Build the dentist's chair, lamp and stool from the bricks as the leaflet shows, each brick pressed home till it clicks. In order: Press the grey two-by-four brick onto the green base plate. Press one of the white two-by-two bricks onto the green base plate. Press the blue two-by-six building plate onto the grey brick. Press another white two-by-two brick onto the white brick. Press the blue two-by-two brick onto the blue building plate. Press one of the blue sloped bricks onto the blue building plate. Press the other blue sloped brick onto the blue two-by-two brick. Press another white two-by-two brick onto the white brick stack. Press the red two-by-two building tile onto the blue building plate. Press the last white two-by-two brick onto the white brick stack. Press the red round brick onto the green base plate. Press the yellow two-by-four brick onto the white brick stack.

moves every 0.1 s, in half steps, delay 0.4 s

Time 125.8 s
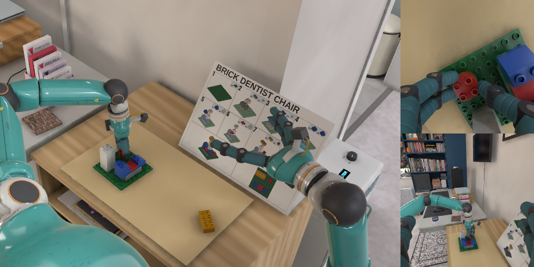C542 R540660430439506579579497561126t500425646i512574647m488574647e595728389 L470774529509599506528503404022t500520645i512481646m488480646e397706495

Lt500475488i500519492m500522491
Lt500474488i500520492m500523491
L500506500
L500512500
L500516500
L498520501
L498524501
L498524501
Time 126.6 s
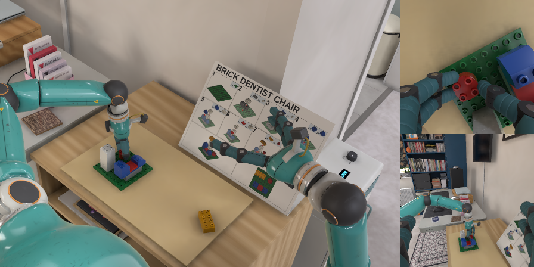C542 R540659430439506579579497561126t500425646i512574647m488574647e595728389 L470775529509599506528503404021t500520644i512482646m488480646e397707495

hold
L498524501
hold
hold
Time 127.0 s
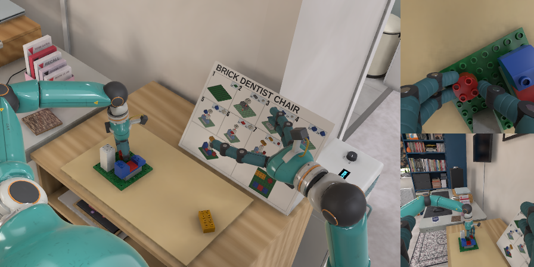C542 R540659429439506579579497561126t500425646i512574647m488574647e595728389 L470776529510599506528503404021t500520644i512482645m488480646e397707495

L498514501t500486495i500510497m500511497
L498504501t500501500i500501500m500501500
L498502501t500501500i500499500m500499500
L500502500t500502500i500498500m500498500
Lt500503500i500496500m500496500
Lt500506500i500493500m500494500
Lt500506500i500492500m500494500
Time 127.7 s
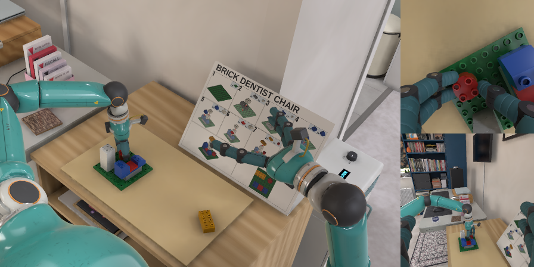C542 R540660430439506579579497561126t500425646i512574647m488574647e595728389 L470776529509599506528503404024t500521644i512481646m488479646e397707495

Lt500504501i500495501m500494501
L500496500t500504501i500495501m500493501
L500476500m500494501
L504454498i500498500m500497500
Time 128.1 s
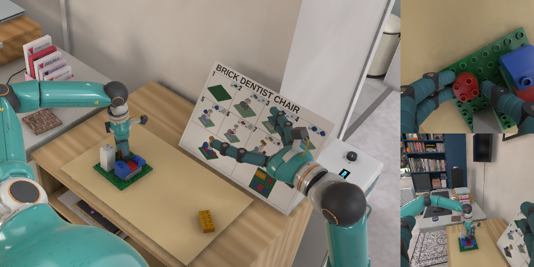C542 R540659430439506579579497561126t500425646i512574647m488574647e595728389 L470776529509599506528503404035t500527645i512474646m488474646e397707495

L514436487501490502500m500500499
L530436472501478502500t500501500m500501500
L552456452501466502500m500501500
L569482436501454502500e547492515
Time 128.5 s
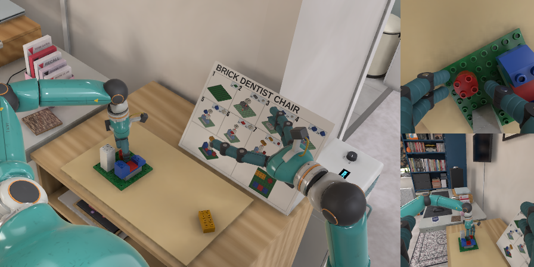C542 R540659430439506579579497561126t500425646i512574647m488574647e595728389 L470772529509599506528503404044t500530645i512470647m488468647e397707495

L577498431503448501500
L578504428504446500500
L576506429504446500500
L576506429504446498500
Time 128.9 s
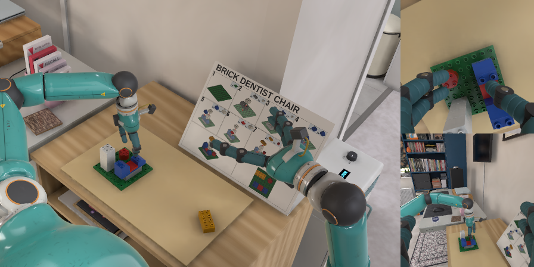C542 R540659430439506579579497561126t500425646i512574647m488574647e595728389 L478761521507599508546504411045t500531646i512470647m488469646e400703496

L578506428506446498500
L577506426507446497500e602500500
L576504429507446497500e604498493
L576504429507446495500e607502486
